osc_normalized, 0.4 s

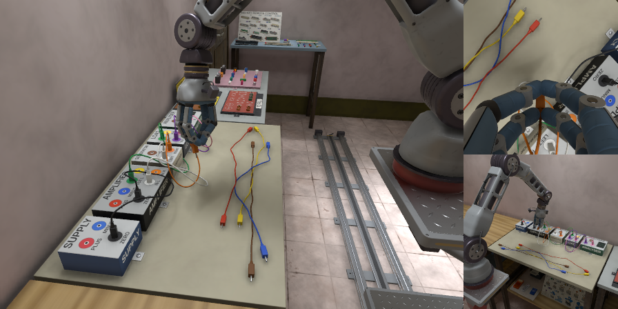R 818 -17 169, -2 24 -97, 74 66 15, 0, tips 18 -3 145, 18 6 146, -18 7 146, -18 -9 147. Base. Camera 659 655 514, 9 -86 -49, -99 -11 2

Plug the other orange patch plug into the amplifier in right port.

[0.305, -0.050, -0.025, -0.317, -0.231, 0.175, 1.00, 0.000, 0.000, 0.000, 0.000, 0.000, 0.000, 0.000, 0.000, 0.000, 0.000, 0.000, 0.000, 0.000, 0.000, 0.000]
